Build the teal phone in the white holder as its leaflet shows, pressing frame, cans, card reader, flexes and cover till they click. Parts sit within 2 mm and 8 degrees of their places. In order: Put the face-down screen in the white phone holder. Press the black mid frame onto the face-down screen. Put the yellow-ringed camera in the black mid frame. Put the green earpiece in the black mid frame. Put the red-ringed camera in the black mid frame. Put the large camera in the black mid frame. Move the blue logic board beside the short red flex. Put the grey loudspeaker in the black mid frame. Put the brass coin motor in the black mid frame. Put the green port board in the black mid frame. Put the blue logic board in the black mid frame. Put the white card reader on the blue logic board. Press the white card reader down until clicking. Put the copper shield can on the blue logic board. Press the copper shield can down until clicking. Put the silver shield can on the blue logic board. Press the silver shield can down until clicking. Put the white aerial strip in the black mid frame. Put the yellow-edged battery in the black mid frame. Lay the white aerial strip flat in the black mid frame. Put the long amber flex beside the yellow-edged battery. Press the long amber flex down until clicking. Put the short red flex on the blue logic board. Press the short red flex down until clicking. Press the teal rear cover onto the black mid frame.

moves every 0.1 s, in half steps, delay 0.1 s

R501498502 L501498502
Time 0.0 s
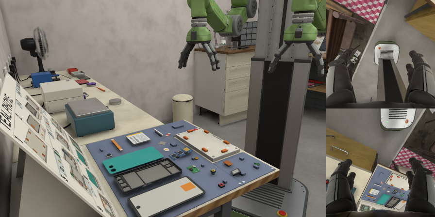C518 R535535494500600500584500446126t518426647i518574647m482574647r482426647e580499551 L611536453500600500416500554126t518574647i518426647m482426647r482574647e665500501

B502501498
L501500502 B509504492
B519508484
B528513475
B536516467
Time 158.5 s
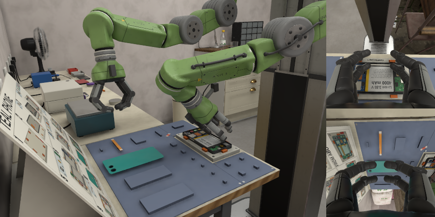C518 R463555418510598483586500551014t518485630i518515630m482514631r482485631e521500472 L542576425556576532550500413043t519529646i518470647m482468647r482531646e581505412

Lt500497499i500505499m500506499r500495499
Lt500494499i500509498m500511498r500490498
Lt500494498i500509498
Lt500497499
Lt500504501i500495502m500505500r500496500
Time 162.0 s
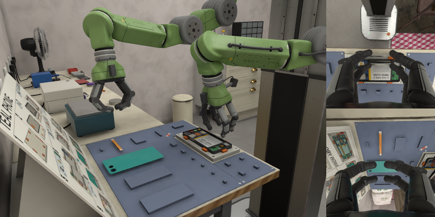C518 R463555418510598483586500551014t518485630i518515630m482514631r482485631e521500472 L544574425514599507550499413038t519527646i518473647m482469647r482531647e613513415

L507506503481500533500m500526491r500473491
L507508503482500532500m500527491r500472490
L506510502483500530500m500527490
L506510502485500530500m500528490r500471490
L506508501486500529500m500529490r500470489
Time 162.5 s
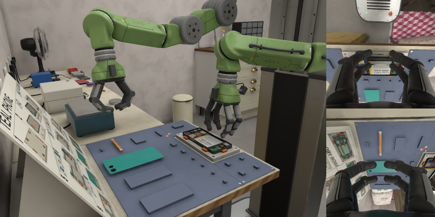C518 R463555418510598483586500551014t518485630i518515630m482514631r482485631e521500472 L544576426488599492550499414038t519527646i518473647m482469647r482531647e625516412

L506508501487502525500m500529489
L504508500489500521500m500530489r500469488
L504508500490500518500r500468488
L503506499492500514500m500531488
Lm500532488r500467487
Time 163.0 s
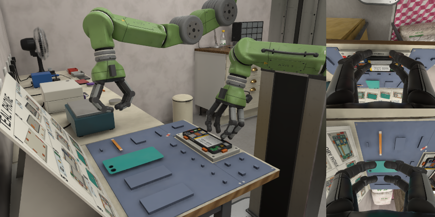C518 R463555418510598483586500551014t518485630i518515630m482514631r482485631e521500472 L544578426469594482550500413038t519527646i518473647m482469647r482531647e634516406

Lr500466487
Lm500533487
Lr500465486
Lm500534486r500464486
Lr500464485
Lm500535485r500463485
L502504501
L502506501m500536485r500462484
L502506501
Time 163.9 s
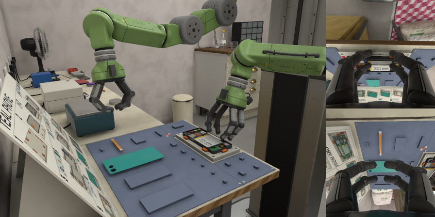C518 R463555418510598483586500551014t518485630i518515630m482514631r482485631e521500472 L544579426468593481550500413038t519527646i518473647m482469647r482531647e634516405

L503504499m500537485r500461484
hold
Lt500507500i500493500m500531487r500466486
Lm500530487r500468487
Lm500529488
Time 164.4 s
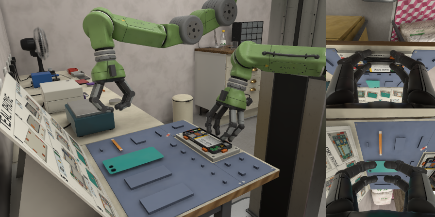C518 R463555418510598483586500551014t518485630i518515630m482514631r482485631e521500472 L544579426468593481550500413045t519531646i518470647m482469647r482531647e634517405

Lm500529488r500469487
Lm500529489r500470488
Lm500529489r500471488
Lm500529489r500472489
Lm500528489r500473489
hold
Lr500474489
Lm500527490r500474490
Lr500475490
Lm500526491r500475491
hold
Lm500525492r500476492
L503502499t500503500i500497500m500522493r500479493
Lm500521493
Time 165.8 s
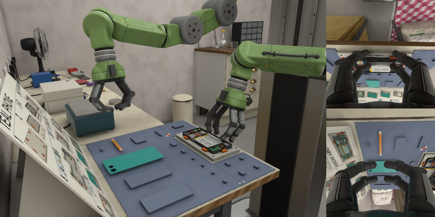C518 R463555418510598483586500551014t518485630i518515630m482514631r482485631e521500472 L544579426468593481550500413051t519534646i518467647m482469646r482531646e634517405

Lr500480494
L502498501m500520494r500481494
Lm500519494r500482495
Lm500518495r500483495
Lm500517495r500484496
Lm500516496r500485496
Lm500515496r500486496
Lt500504500i500495500m500510497r500491498
Lm500507498r500493498
Lt500504500m500506498r500495498
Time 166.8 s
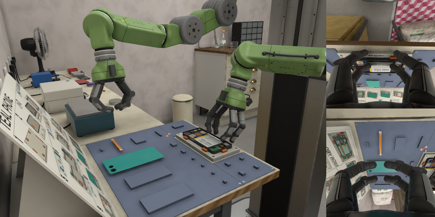C518 R463555418510598483586500551014t518485630i518515630m482514631r482485631e521500472 L544580426468593481550500413059t519537646i518463647m482469646r482531646e634517405

Lm500504499r500497499
Lm500502499r500498499
Lm500499500r500499500
Lm500498500r500502500
Lm500496501r500503501
Lm500493501r500507501
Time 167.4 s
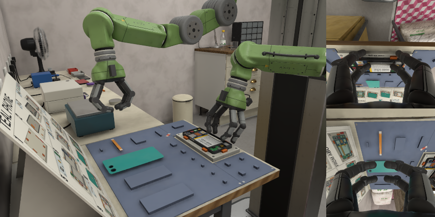C518 R463555418510598483586500551014t518485630i518515630m482514631r482485631e521500472 L544580426468593481550500413066t519541646i518459647m482468645r482532645e634517405

Lm500492501r500507501
Lr500506501
hold
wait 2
L501500498t500498500i500502500m500502500r500498500
L497500497t500494500i500508500m500508500r500492499
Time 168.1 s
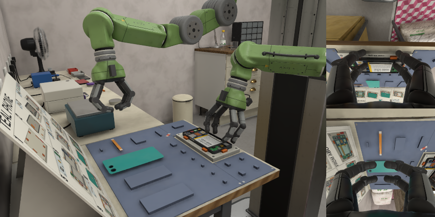C518 R463555418510598483586500551014t518485630i518515630m482514631r482485631e521500472 L544580426468593481550500413066t519541646i518459647m482460646r482541647e634517405

L495498496t500495500i500505500m500504500r500496500
L495498496502498501500i500505500m500505500r500495500
Li500501500m500499500r500501500
Lm500499500r500501500
Li500502500m500499500r500501500
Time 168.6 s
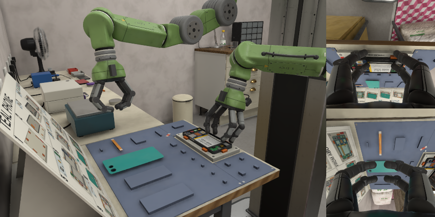C518 R463555419510598482586500551014t518485630i518515630m482514631r482485631e521500472 L543580425468593482550500414057t518536646i518463647m482465646r482535647e634517406

hold
hold
L501498498501500498500
L502496501502500494500i500503500
L503496499506500492500
L501496498506500492500i500501500
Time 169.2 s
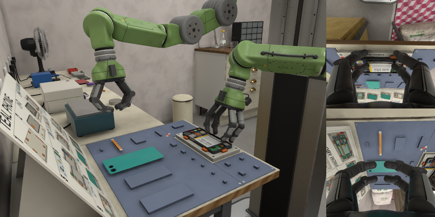C518 R463555418510598483586500551014t518485630i518515630m482514631r482485631e521500472 L543579425470594483550500413056t519536646i518464647m482464646r482536647e633517407

L499496497i500499500
R504498502 L496498498502498496500
hold
L501500498500500500500
hold
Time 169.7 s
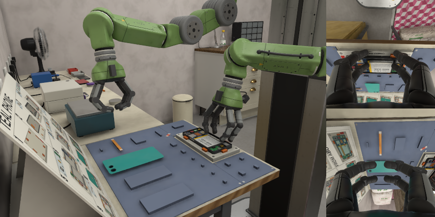C518 R463555419510598483586500551014t518485630i518515630m482514631r482485631e521500472 L542579425475596485550500414056t519536646i518464647m482464646r482536647e631517409

hold
Lt500497500i500503500m500503500r500497500
Lt500495500i500505500m500505500r500495500
Li500505500r500495500
Lt500495500i500505500m500505500r500495500
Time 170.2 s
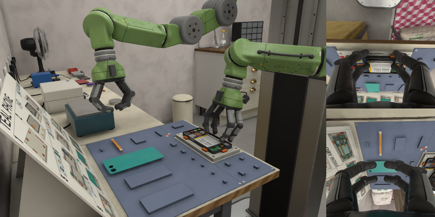C518 R463555418510598483586500551014t518485630i518515630m482514631r482485631e521500472 L542579425475596485550500413051t519533646i518466647m482466646r482534647e631517409

Lt500495500i500505500m500505500r500495500
Lt500498499i500504499m500503499r500496499
Lt500496499i500508498m500509498r500491498
Lt500496499i500508498m500511498r500489498
Lm500511498r500489498
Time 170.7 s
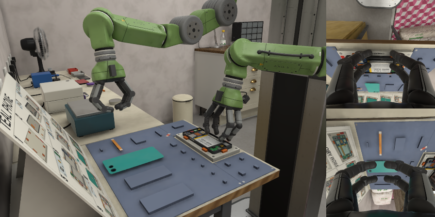C518 R463555418510598483586500551014t518485630i518515630m482514631r482485631e521500472 L542579425475596485550500413038t518527646i518474646m482469647r482531647e631517409

hold
hold
Lt500503502i500494502m500505500r500496500
Lr500495500
Lt500502501m500506500
Lm500507499r500493499
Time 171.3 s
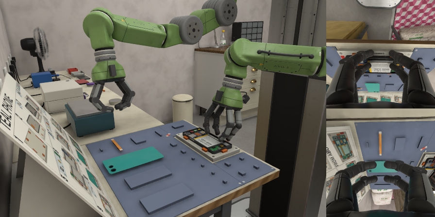C518 R463555419510598483586500551014t518485630i518515630m482514631r482485631e521500472 L542579425475596485550500413035t519527647i518476646m482469647r482531647e631517409

Lm500508499
Li500499500r500492498
L503498499m500509498r500491498
L504496500m500510498
L506496502m500511498r500490498
L509498504m500511497r500489497
L511498505m500512497r500488497
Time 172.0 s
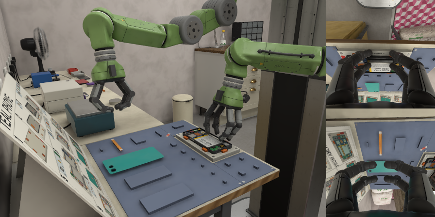C518 R463555418510598483586500551014t518485630i518515630m482514631r482485631e521500472 L543578425475596485550500413038t519527647i518473647m482469648r482531648e632517408

L511500505m500513497
L509502504m500514497r500487497
L508504501m500514496r500486496
L504504500m500515496r500485496
Lm500516496
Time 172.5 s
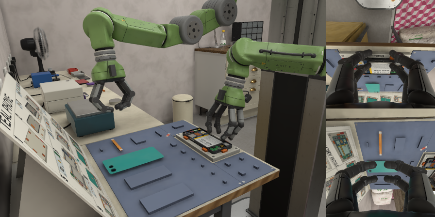C518 R463555418510598483586500551014t518485630i518515630m482514631r482485631e521500472 L545579426475596485550500413038t519527647i518473647m482469647r482531647e633517407

Lr500484496
Lm500517495r500483495
Lm500518495
Lr500482495
L504500502500498500500m500519494r500481494
Lm500520494r500480494
L502500501m500521494
Lr500479494
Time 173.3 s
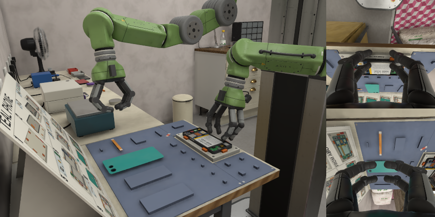C518 R463555418510598483586500551014t518485630i518515630m482514631r482485631e521500472 L545579426475596485551500414038t519527647i518473647m482469647r482531647e632517407

Lm500522493r500478493
Lm500523493
Lr500477493
L503502499m500524492r500476492
Lm500525492
Lr500475492
L502500501m500526491r500474491
L503502499m500527491
L503502499m500527490r500473491
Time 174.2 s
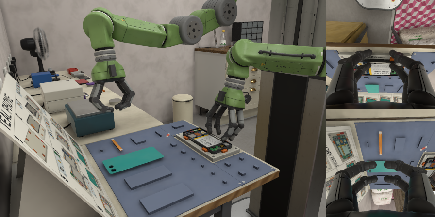C518 R463555418510598483586500551014t518485630i518515630m482514631r482485631e521500472 L545580426475596485551500414038t519527647i518473647m482469647r482531647e632517407

Lm500528490r500472490
hold
Lm500529489r500471490
Lm500530489r500470489
Lt500506500i500494500m500525490r500475491
Lt500511500i500489500m500519492r500481492
Lm500518492r500482492
Lm500517493r500483493
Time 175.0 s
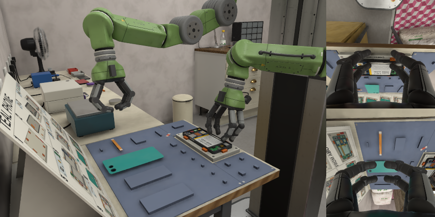C518 R463555418510598483586500551014t518485630i518515630m482514631r482485631e521500472 L544580426475596485551500414053t519535647i518466647m482469646r482531646e632517407

Lm500516495r500484495
Lm500515496r500485496
Lm500513496r500486496
Lm500512497r500488497
Lm500511497r500489497
Lm500510498r500490498
Lm500509498r500491498
Lm500508499r500492499
Lm500506499r500494499
Lt500502500i500498500m500503500r500497500
Lm500501500r500499500
Lt500502500i500498500m500500501r500500501
Lm500498501r500502501
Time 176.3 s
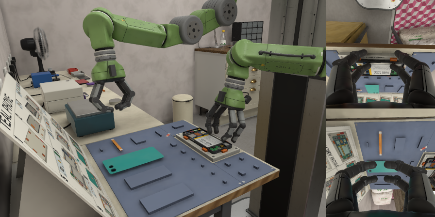C518 R463555418510598483586500551014t518485630i518515630m482514631r482485631e521500472 L545580426475596485551500414062t519539647i518461647m482468645r482532646e632517407

Lm500495501r500505501
Lm500493501r500507501
Lm500494500r500506500
Lm500496500r500504500
Lr500503500
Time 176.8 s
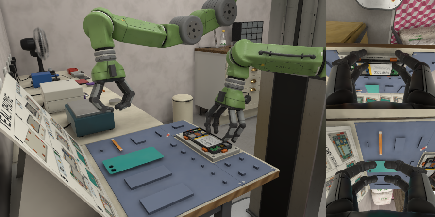C518 R463555419510598483586500551014t518485630i518515630m482514631r482485631e521500472 L545580426475596485551500414064t519540647i518461647m482462647r482537647e632517407

Lr500503500
Lm500499500r500504500
hold
Lr500504500
Lr500504500
Lr500504500
Lr500505500
R503504499 L503496499
R504514500498500499500 L503488499
R504532500 L501476498503500499500
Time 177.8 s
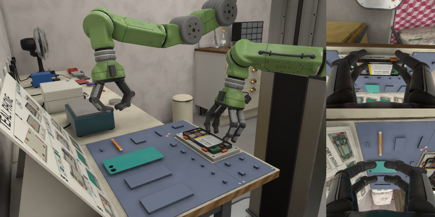C518 R463556418510598482586500551014t518485630i518515630m482514631r482485631e521501472 L545579426475596485551500414064t519540647i518460647m482460647r482541646e632517407

R502556501 L497464497504500495500r500499500
R502572501500502500500 L489464491508500486500r500497500
R502578501 L478474484513500475500
R504570502 L473486482516500472500
R503550499 L474494485515502474500
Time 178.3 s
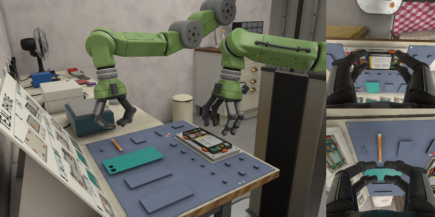C518 R463570419511598482586499550014t518485630i518515630m482515631r482485631e521504472 L542573425484598491551500414064t519540647i518460647m482460647r482541646e627516411

R503526499 L479498487510502481500
R503508499 L488500488507500488500
L494500493
L499500497501500498500
hold
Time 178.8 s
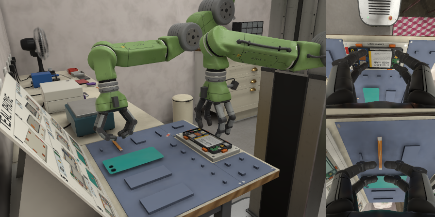C518 R463578418511598482586500550014t518485630i518515630m482515631r482485631e521506472 L537572422500600500550500413064t519540647i518460647m482460647r482540646e615515415

hold
L503500499499500502500t500498500i500502500m500502500r500498500
L503500499498500504500t500495500i500505500m500505500r500495500
L503502499497500507500t500495500
L503502499493500510500t500498500
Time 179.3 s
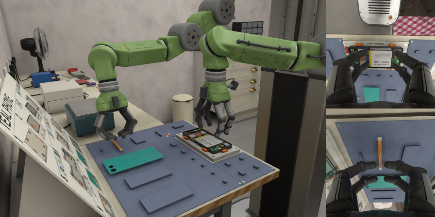C518 R463578418511598482587500550014t518485630i518515630m482515631r482485631e521506472 L537572422498600499550500413058t519537647i518463647m482463647r482537646e615515415

L503504499491500516500t500494499i500509499m500509499r500491499
L502506501490500519500t500499500i500501500m500501500r500499500
L503508499489500521500
L503510499490500519500
L503514499492500514500
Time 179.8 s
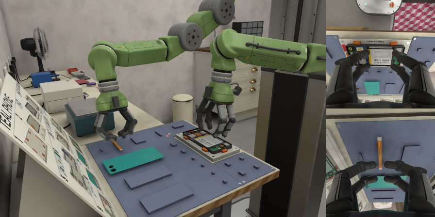C518 R463578419511598482587500550014t518485630i518515630m482515631r482485631e521506472 L537574422483598491550500413051t519534647i518467647m482467646r482534646e622517413

L503518499494500508500
L503516499
L502510501
hold
hold
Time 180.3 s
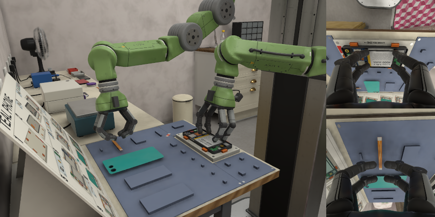C518 R463578419511598482587500550014t518485630i518515630m482515631r482485631e521506472 L536577422479597487550500413052t519534647i518466647m482466647r482535646e626518412

L503500499
hold
Lt500497500i500503500m500503500r500497500
Lt500495500i500505500m500505500r500495500
Lt500495500
Lt500495500i500505500m500505500r500495500
Lt500498499i500503499r500497499
Lt500495498i500509498m500507498r500493498
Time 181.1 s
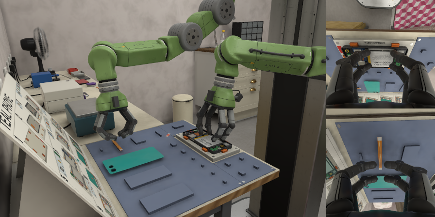C518 R463578419511598482587500550014t518485630i518515630m482515631r482485631e521506472 L536577422479597487550500413044t519529647i518469647m482471647r482530646e626518412

Lt500494498i500511498m500508498r500492498
hold
hold
hold
L503496499
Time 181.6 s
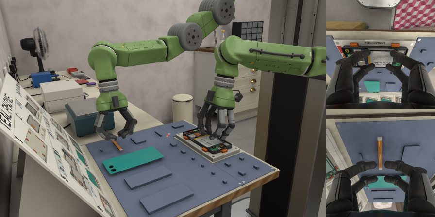C518 R463578419511598482587500550014t518485630i518515630m482515631r482485631e521506472 L536577422479597487550500413044t518529646i518469647m482479645r482521644e626518412

L503494499
L504492500497500507500
L506490501492500514500
L504490500487500521500
L502490501485500526500
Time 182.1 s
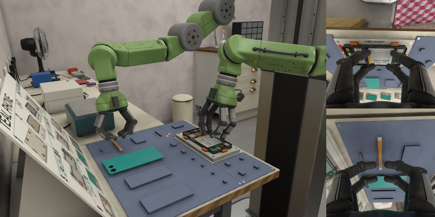C518 R463578418511598482587500550014t518485630i518515630m482515631r482485631e521506472 L537575421472595484550500413044t518529646i518469647m482480645r482521644e628518411

L504494500483500530500
L504496500485500530500
L504500500486502527500
L504502502488502523500
L504502502491500516500
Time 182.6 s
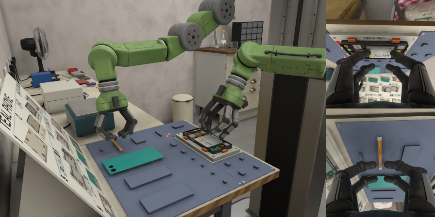C518 R463578418511598482587500550014t518485630i518515630m482515631r482485631e521506472 L536574421451582472550500413044t518529646i518470647m482480645r482521644e635517404

L504502502496500509500
hold
L503500499
hold
hold
hold
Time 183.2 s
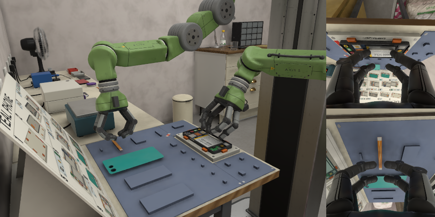C518 R463578419511598482587500550014t518485630i518515630m482515631r482485631e521506472 L536574421446578469550500413044t518529646i518469647m482480645r482521644e636518401

L503502499t500495499i500508498m500498500r500502501
Lt500499500i500503499m500493501r500507502
Lt500504500i500498500m500488502r500511502
Lt500504500i500497500r500510501
Lt500504500
hold
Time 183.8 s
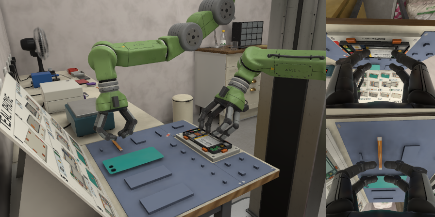C518 R463578419511598482587500550014t518485630i518515630m482515631r482485631e521506472 L536575421446578469550500413048t519532646i518468647m482469647r482531646e636518401

hold
Lt500502500i500497500m500496500r500503500
L503502499t500503500r500503500
Lt500502500
hold
Lt500503500i500497500m500497500r500503500
Lt500504500i500495500m500496500r500505500
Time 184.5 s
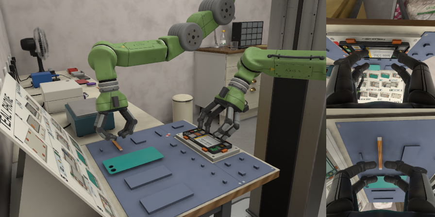C518 R463578419511598482587500550014t518485630i518515630m482515631r482485631e521506472 L536575421446578469550500413055t519536646i518465647m482464647r482535646e636518401

Lm500496500
hold
Li500499500
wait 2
L501498498504500491500t500498500i500503500m500503500r500497500
L497498497510498482500t500494499i500508499m500508499r500492499
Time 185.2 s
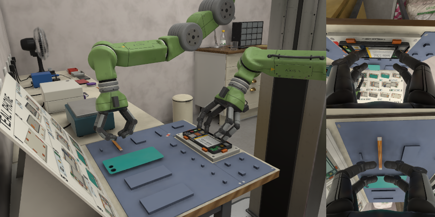C518 R463578419511598482587500550014t518485630i518515630m482515631r482485631e521506472 L536575421446578469550500413064t519540646i518460647m482460647r482540646e636518401

L495498496512498477500t500499500i500501500m500501500r500499500
L495500496515500476500t500496500i500506500m500506500r500495500
L495500496515500476500t500499501i500501501m500501501r500499501
L498500495513500479500t500497500i500505500m500505500r500495500
L499500497507500488500t500500501i500499500m500499500r500500501
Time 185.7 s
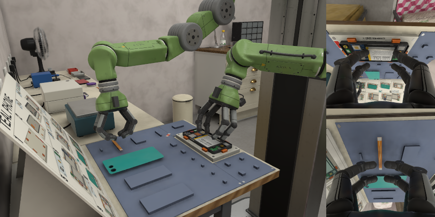C518 R463578419511598482587500550014t518485630i518515630m482515631r482485631e521506472 L535576421463590478550500414053t519535646i518466647m482466647r482534646e632518408

L503500499502500494500t500501500r500501500
Lt500501500
hold
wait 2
L503502499t500497500i500503500m500503500r500497500
Lt500495500i500505500m500505500r500495500
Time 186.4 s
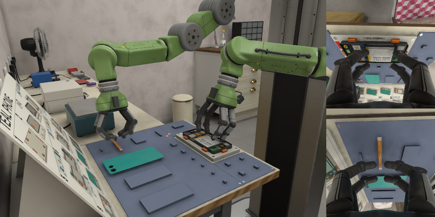C518 R463578419511598482587500550014t518485630i518515630m482515631r482485631e521506472 L535576420468593481550500414054t519535647i518466647m482466647r482535647e630518410

Lt500495500i500505500m500505500
Lt500495500i500505500m500505500r500495500
Li500504499m500504499r500496499
Lt500494498i500509498m500509498r500491498
Lt500492498i500511497m500510498r500490498
